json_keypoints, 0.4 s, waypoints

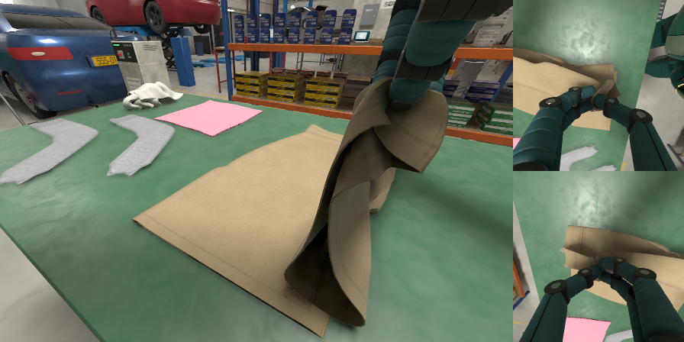R 589 -274 976, 2 6 -100, -94 35 0, 0, tips 0 -3 143, 12 9 145, -12 6 146. L 321 -89 1026, 0 0 -100, -87 49 0, 0, tips 0 2 142, 12 -12 146, -12 -14 145. Base. Head 0 34. Camera 196 0 1050, 83 0 -56, 0 -100 0
{"right": {"points": [586.0, -282.1, 1096.0, 598.2, -277.9, 976.3, 579.5, -270.9, 976.3], "thumb": [0.0, -3.5, 142.7], "index": [11.5, 9.0, 144.6], "middle": [-11.5, 6.3, 146.3]}, "left": {"points": [321.1, -88.9, 1146.3, 311.9, -84.4, 1026.3, 329.3, -94.2, 1026.2], "thumb": [0.0, 2.2, 141.8], "index": [11.5, -12.4, 146.1], "middle": [-11.5, -13.9, 145.0]}, "base": [0.0, 0.0, 0.000], "head": [0.000, 0.600]}

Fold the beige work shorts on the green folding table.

{"right": {"points": [594.3, -267.5, 1080.5, 606.7, -263.4, 960.8, 588.0, -256.4, 960.8], "thumb": [0.0, 12.6, 133.4], "index": [11.5, -3.8, 138.7], "middle": [-11.5, -10.9, 138.0]}, "left": {"points": [332.4, -69.0, 1125.1, 322.1, -65.5, 1005.1, 339.5, -75.3, 1005.0], "thumb": [0.0, -12.0, 133.5], "index": [11.5, 4.6, 138.7], "middle": [-11.5, -1.5, 139.9]}, "head": [0.002, 0.600]}
